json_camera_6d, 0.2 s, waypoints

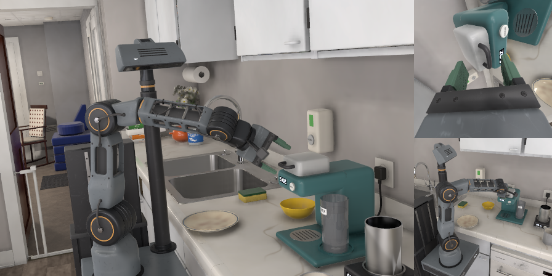R 193 54 1234, 81 48 33, -50 87 -3, 66. Camera 550, -7 -98 -18
{"arm": {"position": [0.193, 0.054, 1.234], "rotation": [0.302, 0.144, -0.942, -0.500, 0.866, -0.028], "gripper": 0.066}}

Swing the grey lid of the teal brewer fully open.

{"arm": {"position": [0.217, 0.055, 1.242], "rotation": [0.299, 0.148, -0.943, -0.512, 0.859, -0.027], "gripper": 0.066}}
